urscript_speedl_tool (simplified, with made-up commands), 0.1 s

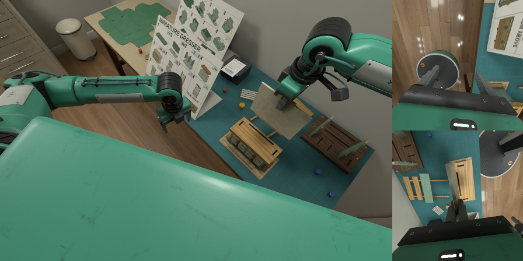R 259 444 321, 1 100 0, -75 1 -66, 6. L -76 610 348, 0 100 0, 85 0 53, 90. Base. Camera 751, 0 89 46, 100 0 0

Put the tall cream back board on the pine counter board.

right: speedl(in_tool([-0.008, 0.012, 0.077, 0.00, 0.00, 0.00]), a=5)
right: rq_move(255)
left: speedl(in_tool([0.000, 0.000, 0.000, 0.00, 0.00, 0.00]), a=5)
left: rq_move(46)
set_base([0.000, 0.000, 0.00])
